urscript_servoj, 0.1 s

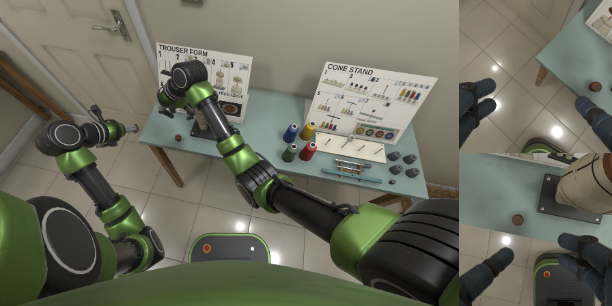R joints -36 34 85 29 -87 125, 570 189 979, 19 3 -98, 8 -100 -2, 45, tips 0 -31 145, 12 31 146, -12 31 146. L joints 34 0 134 45 -105 94, 471 379 990, 45 21 -87, 42 -91 -1, 82, tips 0 50 145, 12 -49 146, -12 -49 147. Torso joints 609. Base. Camera 97 3 1595, 46 0 -89, 1 -100 0
servoj([-0.6326, 0.5988, 1.4870, 0.5011, -1.5253, 2.1831]) # right
rq_move(164) # right
set_thumb([0.000, -0.031, 0.145]) # right
set_index([0.012, 0.031, 0.146]) # right
set_middle([-0.012, 0.031, 0.146]) # right
servoj([0.5877, 0.0010, 2.3355, 0.7937, -1.8331, 1.6465]) # left
rq_move(90) # left
set_thumb([0.000, 0.050, 0.145]) # left
set_index([0.012, -0.049, 0.146]) # left
set_middle([-0.012, -0.049, 0.147]) # left
set_torso([0.609])
set_base([0.000, 0.000, 0.0000])

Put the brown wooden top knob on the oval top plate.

servoj([-0.6805, 0.5365, 1.3663, 0.5136, -1.3382, 1.9754]) # right
rq_move(170) # right
set_index([0.012, 0.030, 0.146]) # right
set_middle([-0.012, 0.030, 0.146]) # right
set_base([0.000, 0.000, 0.0001])
